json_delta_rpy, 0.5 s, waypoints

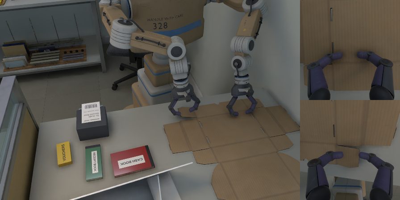R 492 -111 30, 20 11 -97, -18 -97 -15, 36, tips 0 -24 130, 0 29 132. L 575 125 3, 42 -7 -90, -17 -98 0, 34, tips 0 25 130, 0 -25 130. Base. Camera 1175 -534 832, -69 26 -67, 37 93 -2

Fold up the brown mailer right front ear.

{"right": {"position": {"x": 6.6, "y": 35.4, "z": 38.1}, "rotation": {"roll": 0.7, "pitch": 0.0, "yaw": 0.0}, "grip": 0.13, "thumb": {"thumb_x": 0.0, "thumb_y": -0.1, "thumb_z": 0.3}, "index": {"index_x": 0.0, "index_y": -20.2, "index_z": -8.0}}, "left": {"position": {"x": -1.4, "y": -0.4, "z": -9.9}, "rotation": {"roll": -0.1, "pitch": 0.4, "yaw": -0.2}, "grip": 0.25, "thumb": {"thumb_x": 0.0, "thumb_y": 1.4, "thumb_z": 3.0}, "index": {"index_x": 0.0, "index_y": 4.3, "index_z": 2.0}}, "base": {"forward": 0.0, "left": 0.1, "turn_left": 0.0}}
